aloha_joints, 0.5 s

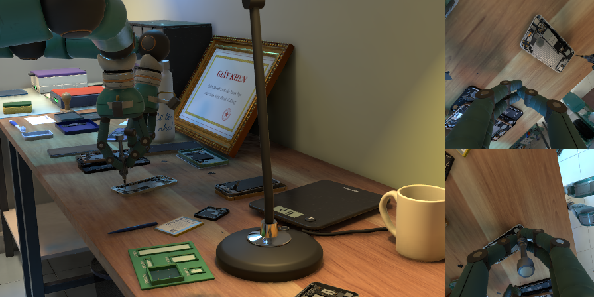R joints 117 57 -91 101 96 -75 -94, 512 -119 75, 0 0 -100, -95 31 0, 4, tips 0 -11 144, 12 10 146, -12 11 145. L joints 108 27 -70 46 -81 95 -95, 581 20 56, -28 -12 -95, -70 -65 29, 0, tips 0 4 144, 12 -4 146, -12 -5 146. Torso joints 384. Base. Camera 172 -1256 391, 43 87 -25, 90 -45 -2
[1.876, 0.463, -1.223, 0.808, -1.408, 1.654, -1.659, 0.00, 0.000, 0.004, 0.144, 0.012, -0.004, 0.146, -0.012, -0.005, 0.146, 2.034, 1.000, -1.588, 1.764, 1.683, -1.310, -1.640, 0.03, 0.000, -0.011, 0.144, 0.012, 0.010, 0.146, -0.012, 0.011, 0.145, 0.384, 0.000, 0.000, 0.000]

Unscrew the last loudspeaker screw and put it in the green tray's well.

[1.879, 0.466, -1.222, 0.812, -1.408, 1.655, -1.656, 0.00, 0.000, 0.003, 0.144, 0.012, -0.002, 0.146, -0.012, -0.004, 0.145, 2.063, 1.005, -1.620, 1.781, 1.696, -1.297, -0.614, 0.00, 0.000, 0.009, 0.135, 0.012, -0.006, 0.138, -0.012, -0.006, 0.138, 0.383, 0.000, 0.000, 0.000]
